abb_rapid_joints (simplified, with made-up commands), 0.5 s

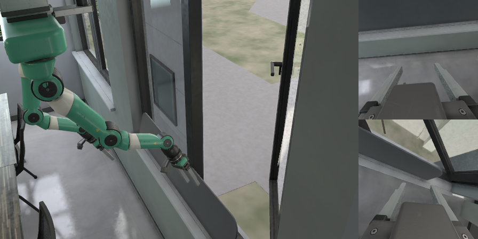R joints 6 28 49 -14 -53 -18, 479 -300 1064, 38 -24 -90, 24 -91 34, 60. L joints 0 -21 85 0 -36 0, 238 200 984, 48 0 -88, 0 -100 0, 80. Torso joints 629. Base. Camera -58 -1355 2101, 36 78 -52, 89 -45 -4
T_ROB_R: MoveAbsJ [6.4,27.6,48.5,-14.0,-52.8,-18.3], v10, fine, tool0;
T_ROB_R: g_MoveTo 60.0;
T_ROB_L: MoveAbsJ [0.0,-20.8,85.1,-0.1,-35.7,0.1], v10, fine, tool0;
T_ROB_L: g_MoveTo 80.0;
Set_torso [628.5];
Set_base [0.0,0.0,0.0];

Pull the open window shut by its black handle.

T_ROB_R: MoveAbsJ [0.7,25.7,64.4,-23.3,-49.3,-24.0], v300, fine, tool0;
T_ROB_L: MoveAbsJ [0.0,-20.7,85.1,0.0,-35.7,0.0], v10, fine, tool0;
